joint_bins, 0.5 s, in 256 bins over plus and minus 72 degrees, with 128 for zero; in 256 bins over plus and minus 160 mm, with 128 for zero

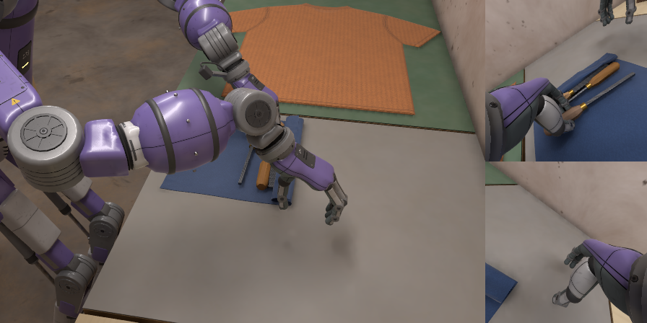R joints 86 37 -65 78 43 -63 41, 655 -198 902, 0 0 -100, 100 -1 0, 65, tips 15 6 125, 21 87 125, 4 87 125, -12 87 121. L joints 77 41 -74 106 32 -62 63, 524 83 845, -2 -12 -99, -99 14 0, 18, tips 15 -29 124, 22 -62 126, 4 -61 125, -12 -59 122. Torso joints 446. Base. Camera 652 -844 1508, -13 77 -62, 98 18 1

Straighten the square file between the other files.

128 128 128 128 128 128 128 102 128 138 128 128 118 128 128 120 128 128 119 128 128 128 128 128 128 128 128 63 127 147 134 129 116 131 128 120 130 128 123 129 128 128 128 128
